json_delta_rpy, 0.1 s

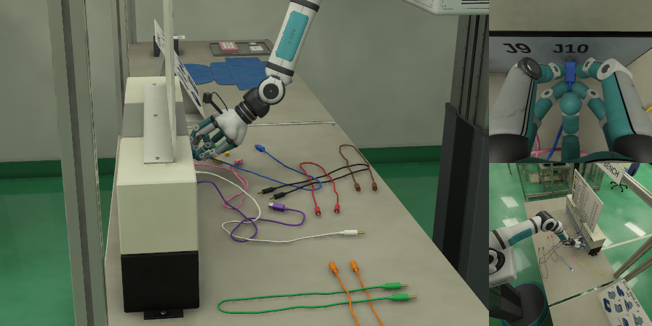R 766 205 64, 76 0 -65, -52 -59 -61, 21, tips 0 -25 147, 23 -8 147, 5 8 145, 13 -17 93, -10 -3 145. Base. Camera 872 2024 716, -12 -93 -35, -99 12 0

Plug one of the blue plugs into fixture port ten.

{"arm": {"position": {"x": 2.7, "y": 0.6, "z": 1.7}, "grip": 0.11}}
